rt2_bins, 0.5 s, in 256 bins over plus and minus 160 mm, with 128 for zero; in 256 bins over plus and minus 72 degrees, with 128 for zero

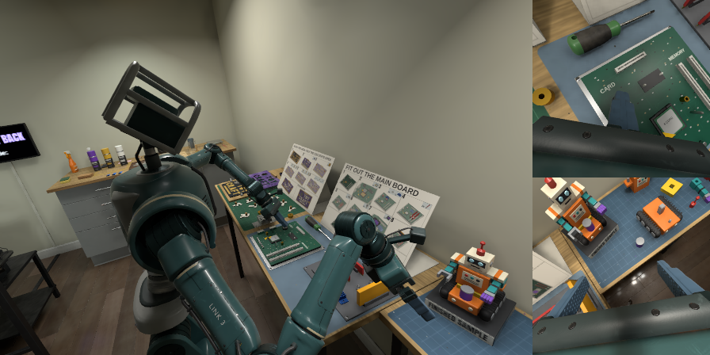R 497 -443 184, 52 -24 -82, -41 -91 1, 110. L 459 160 38, 42 -41 -81, -70 -71 0, 0. Base. Camera 110 -732 643, 29 89 -36, 92 -36 -13

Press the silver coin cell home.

0 128 128 128 128 128 128 0 128 128 117 128 128 128 255 128 128 128
